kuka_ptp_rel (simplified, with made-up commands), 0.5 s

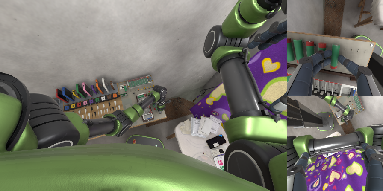R joints -3 76 130 -2 114 2, 271 -207 1622, 0 0 -100, 100 0 0, 126, tips 0 -75 146, 12 74 147, -12 74 147. L joints -35 14 63 28 -93 58, 415 -55 872, 11 5 -99, -89 -44 -12, 13, tips 0 14 145, 12 -15 147, -12 -16 146. Torso joints 832. Base. Head 10 66. Camera 93 9 1814, 40 7 -91, 17 -99 0

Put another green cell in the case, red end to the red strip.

R: PTP_REL {A1 -0.06, A2 0.08, A3 0.12, A4 -0.03, A5 -0.16, A6 0.04}
L: PTP_REL {A1 0.05, A2 -3.53, A3 9.41, A4 -7.30, A5 -12.51, A6 -21.56}
L: GRIP(0.0)
